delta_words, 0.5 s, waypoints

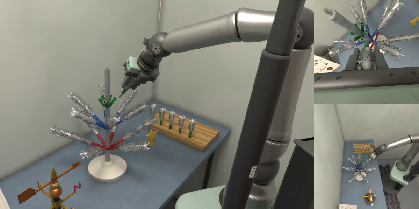R -70 382 902, -45 80 40, 87 30 39, 30. Base. Camera 787, 4 45 89, 100 -8 0

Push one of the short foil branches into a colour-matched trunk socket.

R left 20 down 12 near 4 tipaway 0 close 3
